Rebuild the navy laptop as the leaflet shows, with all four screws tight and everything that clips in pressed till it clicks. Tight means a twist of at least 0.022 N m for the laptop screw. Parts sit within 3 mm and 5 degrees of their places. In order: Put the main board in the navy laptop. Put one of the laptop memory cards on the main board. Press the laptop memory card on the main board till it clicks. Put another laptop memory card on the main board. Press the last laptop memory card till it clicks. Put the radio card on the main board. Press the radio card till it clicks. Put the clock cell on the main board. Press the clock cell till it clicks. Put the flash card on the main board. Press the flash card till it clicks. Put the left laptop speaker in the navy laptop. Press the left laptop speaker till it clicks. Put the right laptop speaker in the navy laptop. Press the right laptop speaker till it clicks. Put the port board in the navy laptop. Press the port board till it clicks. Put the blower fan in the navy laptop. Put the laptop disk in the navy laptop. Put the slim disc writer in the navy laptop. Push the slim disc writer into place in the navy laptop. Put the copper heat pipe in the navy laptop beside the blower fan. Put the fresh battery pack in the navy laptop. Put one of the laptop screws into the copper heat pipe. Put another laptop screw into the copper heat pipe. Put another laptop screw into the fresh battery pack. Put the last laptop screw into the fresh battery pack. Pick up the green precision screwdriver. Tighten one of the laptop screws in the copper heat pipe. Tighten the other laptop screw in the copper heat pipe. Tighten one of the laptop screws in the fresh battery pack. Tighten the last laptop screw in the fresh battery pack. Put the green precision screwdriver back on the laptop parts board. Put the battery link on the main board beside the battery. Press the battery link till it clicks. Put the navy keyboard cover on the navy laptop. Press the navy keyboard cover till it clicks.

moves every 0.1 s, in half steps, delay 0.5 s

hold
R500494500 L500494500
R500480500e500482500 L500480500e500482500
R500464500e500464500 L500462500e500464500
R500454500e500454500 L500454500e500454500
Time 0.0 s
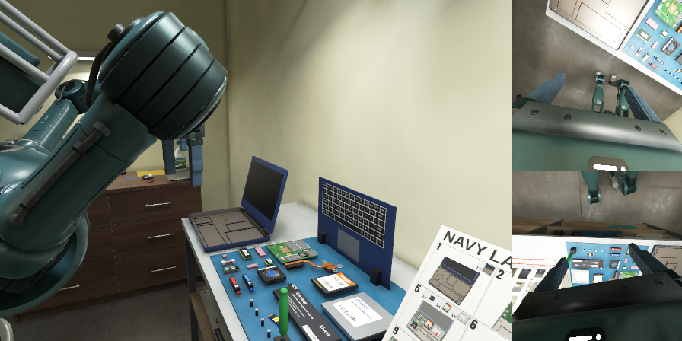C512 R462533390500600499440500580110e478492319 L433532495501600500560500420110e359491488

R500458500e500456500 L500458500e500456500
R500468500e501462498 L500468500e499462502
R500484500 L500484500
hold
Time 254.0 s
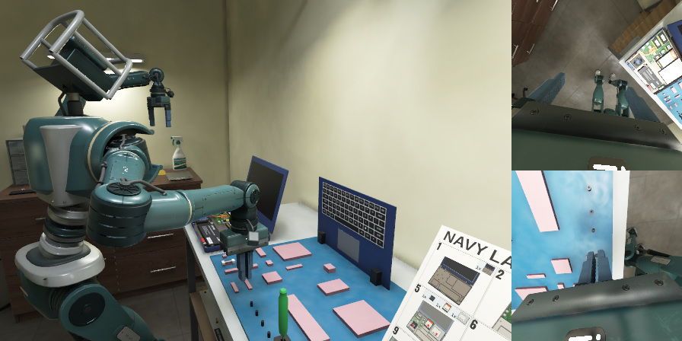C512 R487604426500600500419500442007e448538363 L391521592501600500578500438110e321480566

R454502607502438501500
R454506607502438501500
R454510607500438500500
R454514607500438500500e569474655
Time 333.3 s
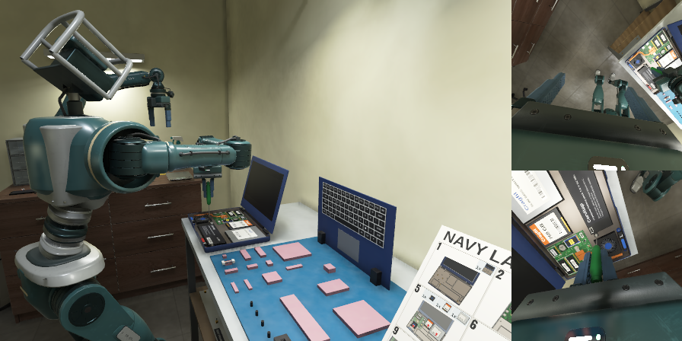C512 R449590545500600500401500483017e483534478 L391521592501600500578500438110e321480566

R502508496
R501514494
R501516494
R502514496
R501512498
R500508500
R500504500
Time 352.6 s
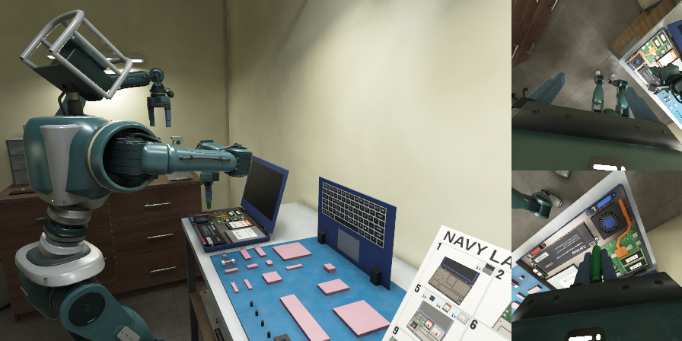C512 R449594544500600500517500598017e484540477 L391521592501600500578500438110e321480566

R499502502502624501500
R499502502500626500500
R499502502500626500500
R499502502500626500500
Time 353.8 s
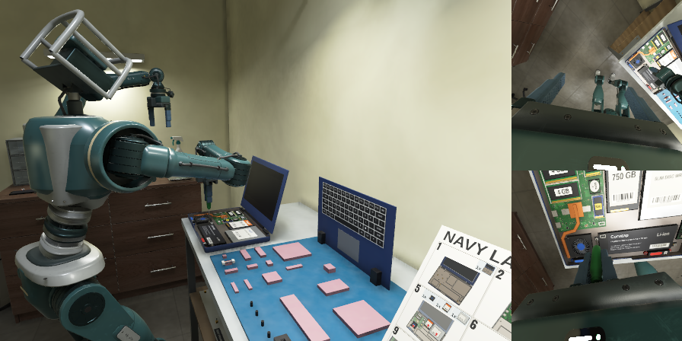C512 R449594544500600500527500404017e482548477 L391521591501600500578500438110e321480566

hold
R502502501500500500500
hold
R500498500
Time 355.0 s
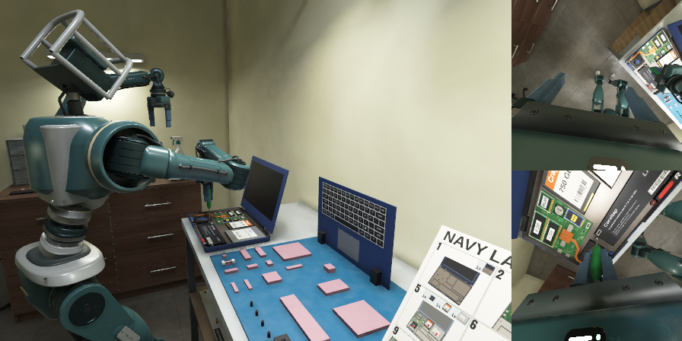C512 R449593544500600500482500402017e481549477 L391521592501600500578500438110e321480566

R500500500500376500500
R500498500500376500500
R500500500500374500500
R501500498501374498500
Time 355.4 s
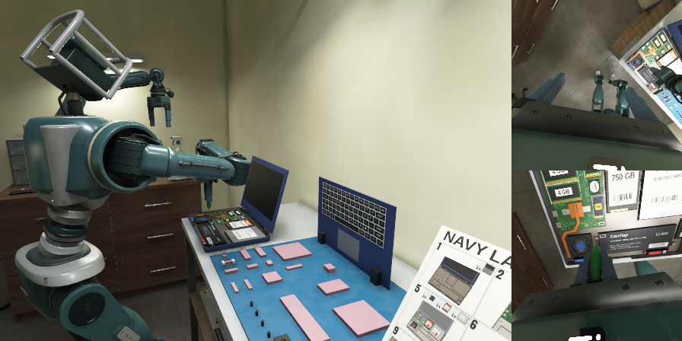C512 R449593544500600500566500425017e482546477 L391521592501600500578500438110e321480566

R501500498500376500500
R502498501500374500500
R502500501500374500500
R502500501500376500500
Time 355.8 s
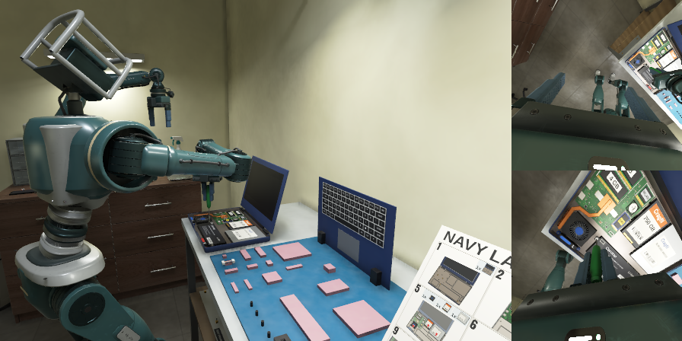C512 R449593544500600500600500505017e483543477 L391521592501600500578500438110e321480566

R500500500500376500500
R500500500500374500500
R500500500501374498500
R501500503501376498500
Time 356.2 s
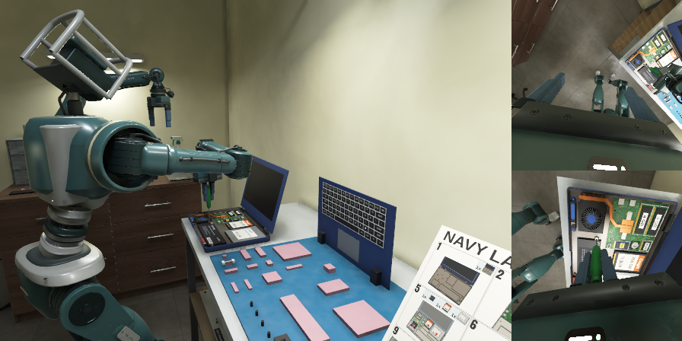C512 R449593544500600500558500581017e483541477 L391521592501600500578500438110e321480566

R501500503500376500500
R499500502500374500500
R499500502500374500500
R500500500501374498500
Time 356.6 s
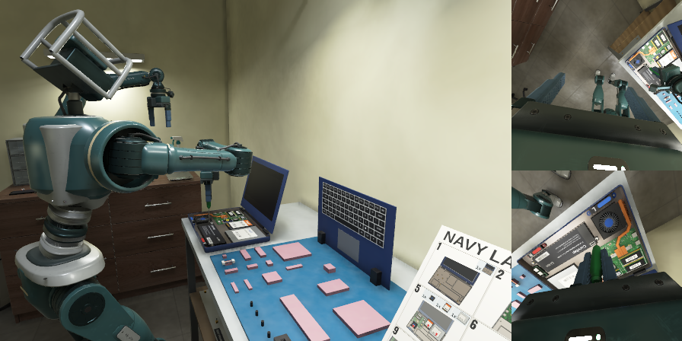C512 R449593544500600500473500596017e484539477 L391521592501600500578500438110e321480566

R500500500501384498500
R500506500500424500500
R500510500500478500500
R500510500500544500500
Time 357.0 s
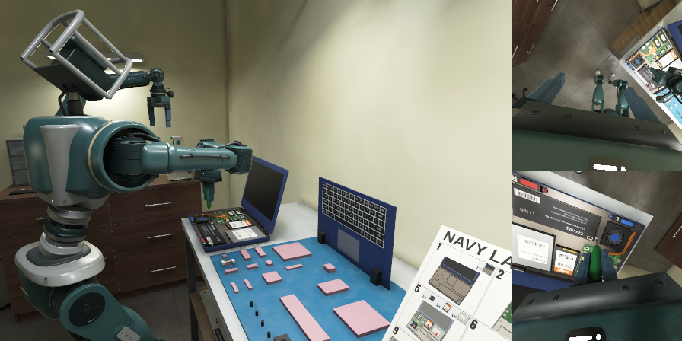C512 R449593544500600500408500539017e484537477 L391521592501600500578500438110e321480566

R500506500500596500500
R502508501500622500500
R502508501500626500500
R503508499500626500500
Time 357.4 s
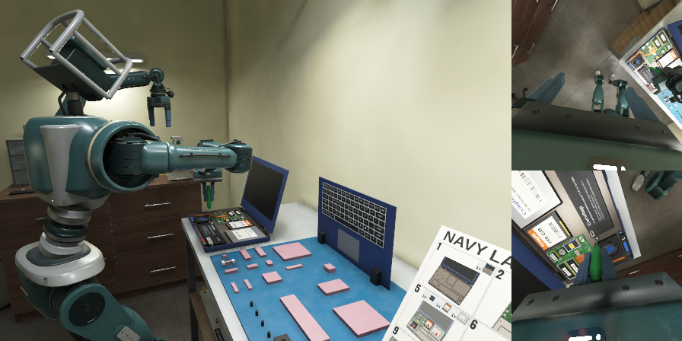C512 R449594544499600500401499486017e484537477 L391521592501600500578500438110e321480566

R501510498500628500500
R501510498500628500500
R501512498500628500500
R501512498500628500500
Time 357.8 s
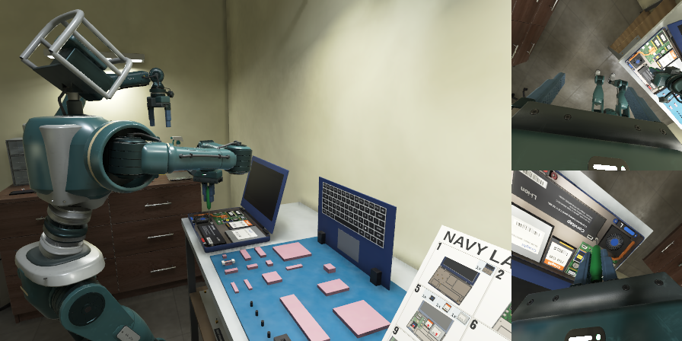C512 R449594544500600500418500558017e484538477 L391520591501600501578500438110e321480566

R501512498500628500500
R500514500500626500500
R500514500500626500500
R498514499502628501500
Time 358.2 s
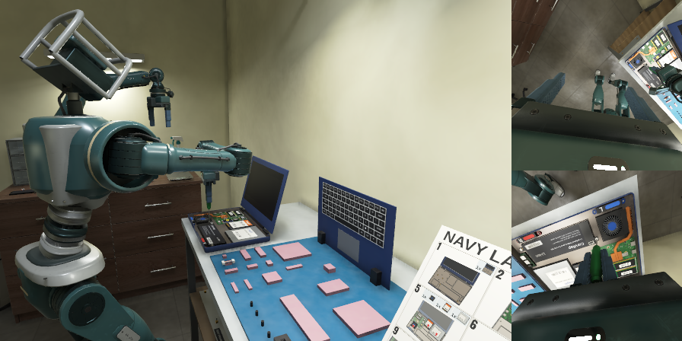C512 R449594544500600500494500600017e483540477 L391521591501600500578500438110e321480566

R498516499502628501500
R500516500500628500500
R499516502499628502500
R499516502500628500500
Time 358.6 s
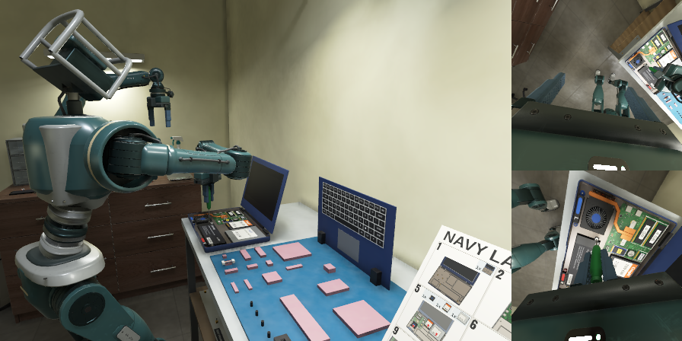C512 R449594544500600499574500567017e483542477 L391520591501600501578500438110e321480566

R499516502500626500500
R502516501502626501500
R502516501502628501500
R502516501502628501500
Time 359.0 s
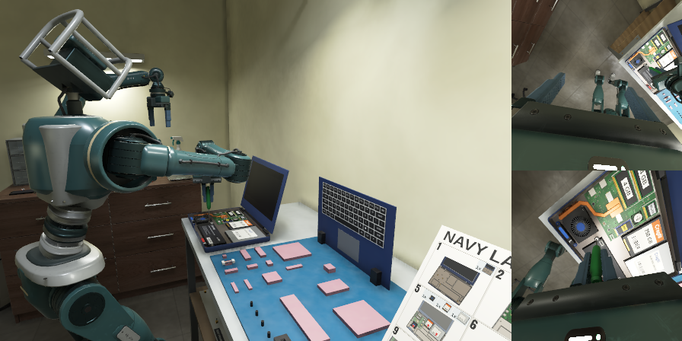C512 R449594544500600499599500483017e482545477 L391520591501600501578500438110e321480566

R501516503500628500500
R501516503500628500500
R502516501500620500500
R502516501502580501500
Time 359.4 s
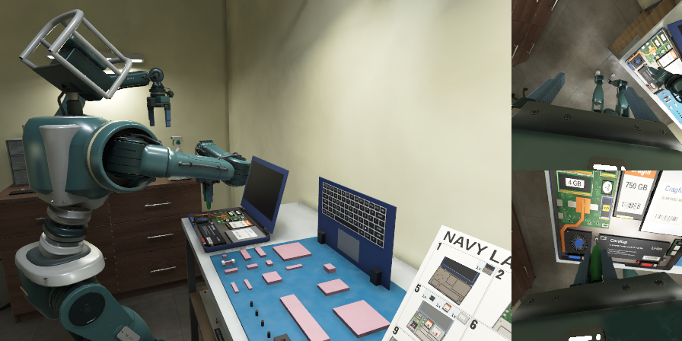C512 R449594544500600500549500413017e482548477 L391520591501600501578500438110e321480566

hold
R502516501500508500500
hold
hold
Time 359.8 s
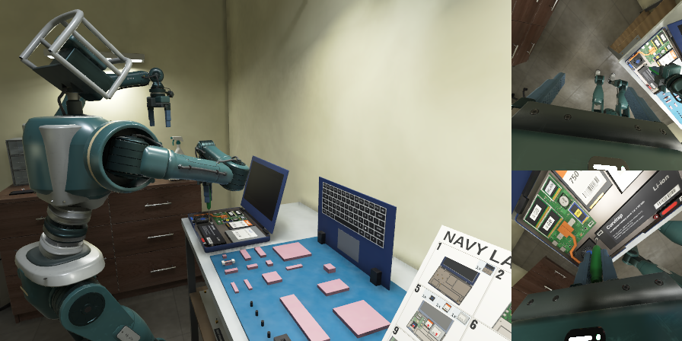C512 R448594544500600500464500407017e480551477 L391520591501600501578500438110e321480566

R503506499
R502494501
R496484503
R493478505
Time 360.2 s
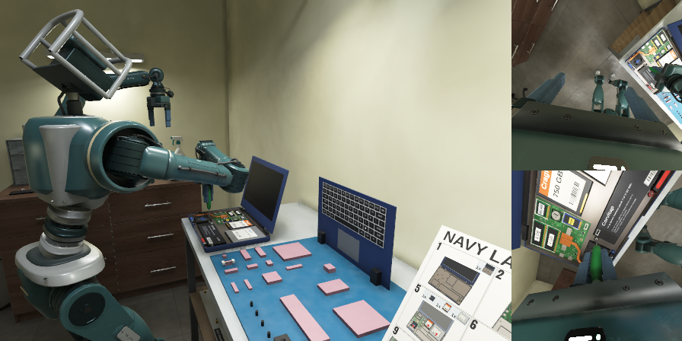C512 R448594544500600500451500413017e480552477 L391520591501600501578500438110e321480566

R492484503
hold
hold
hold
hold
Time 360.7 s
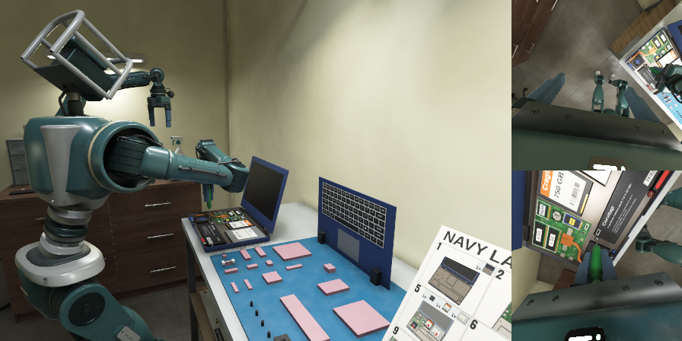C512 R448592544500600500451500413017e480551478 L391521592501600500578500438110e321480566

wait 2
R500500500500450500500
R500500500500400500500
R500500500500376500500
R500500500500376500500
R500500500500376500500
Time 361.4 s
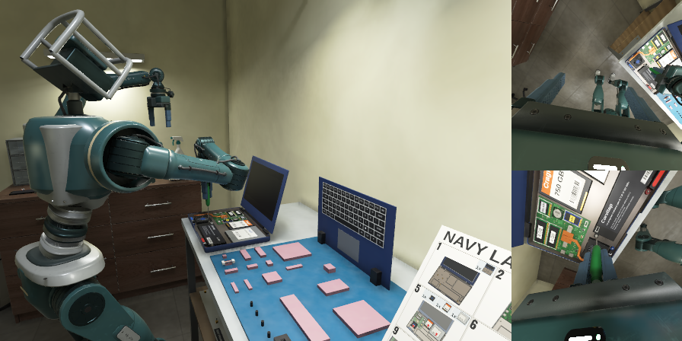C512 R448591545500600500451500413017e480550478 L391521592501600500578500438110e321480566

R499500497500376500500
R501500498501374498500
R501500498501374498500
R500500500500376500500
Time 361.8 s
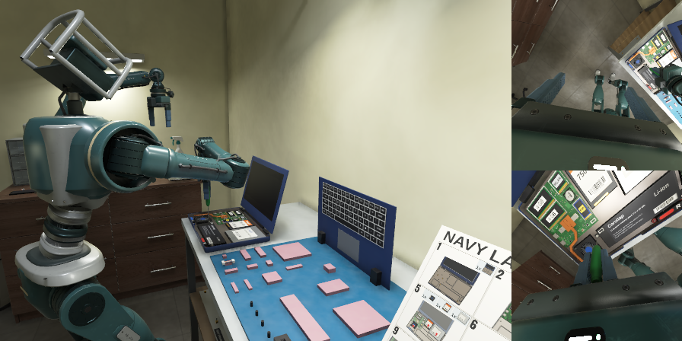C512 R448591545500600500516500401017e481547478 L391521592501600500578500438110e321480566

R501500498500384500500
R505510498500424500500
R506518497
R505520496
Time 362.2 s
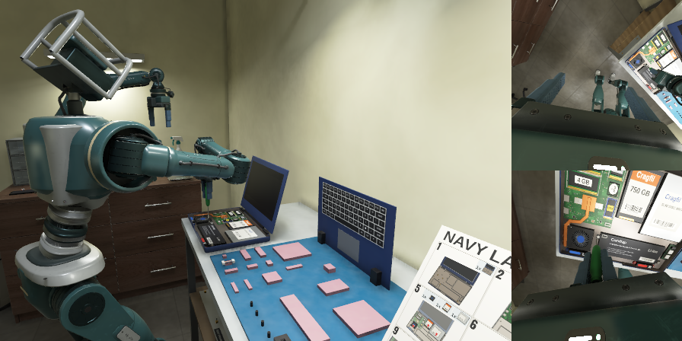C512 R448591544501600500587499451017e482544478 L391521592501600500578500438110e321480566

R501514498500500500500
hold
R499504502
hold
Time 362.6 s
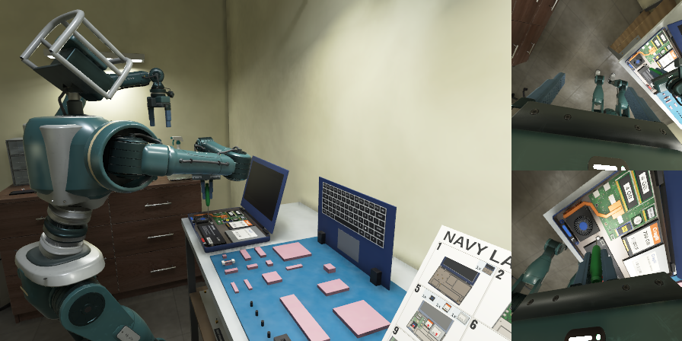C512 R448592544500600500599500515017e483543477 L391521592501600500578500438110e321480566

hold
hold
R500508500
R500512500
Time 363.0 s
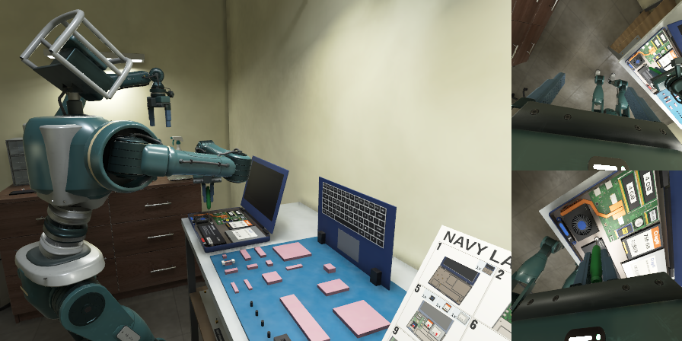C512 R449594543501600500599500516017e483544477 L391520592501600500578500438110e321480566

R500518500502508501500
R499520502500550500500
R499520502499596502500
R499520502499622502500
R499520502501628503500
R499520502502628501500
R499520502502628501500
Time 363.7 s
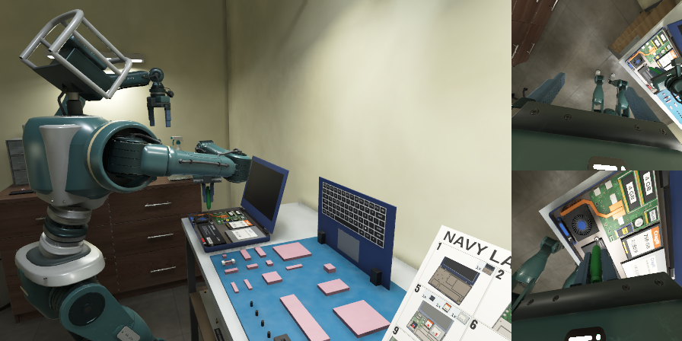C512 R449594543500600500599499511017e483544477 L391520591501600501578500438110e321480566

R501520503501628503500
R501520503501628503500
R501520503499628502500
R502520501500620500500
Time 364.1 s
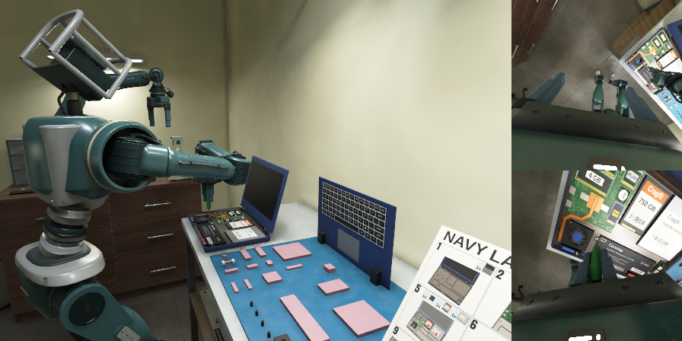C512 R449594544500600500574500433017e482547477 L391520591501600501578500438110e321480566

R502520501500578500500
R502520501502532501500
hold
R500520500500504500500
